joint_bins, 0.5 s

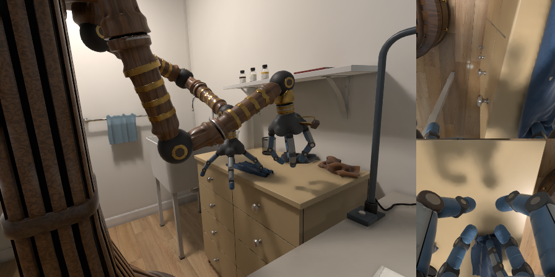R joints -34 15 44 110 -9 -110 -148, 636 -272 255, 17 0 -99, -69 71 -12, 48, tips 0 -34 178, 34 0 179, 0 34 178, -34 0 179. L joints 17 71 -120 98 62 -66 -35, 531 -37 147, 4 2 -100, 61 79 4, 195, tips 0 137 159, 138 0 162, 0 -138 162, -138 0 162. Torso joints 463. Base. Camera 0 -781 494, 48 86 -18, 86 -50 -7

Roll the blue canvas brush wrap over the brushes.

128 128 128 128 128 128 128 63 128 128 128 128 128 128 128 128 128 128 128 128 128 127 128 127 126 128 130 255 128 128 128 128 128 128 128 128 128 128 128 128 128 128 128 128
